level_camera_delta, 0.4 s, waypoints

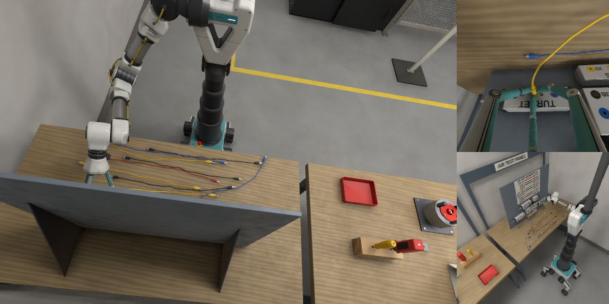R -384 1040 256, -12 73 -68, 79 -34 -51, 13, tips 0 -11 201, 12 6 198, -13 8 199. Base. Camera 1964, 12 89 44, 99 -13 0

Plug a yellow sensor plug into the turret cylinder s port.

R500500497499500500487t500507498i494494498m500500500 B500500500
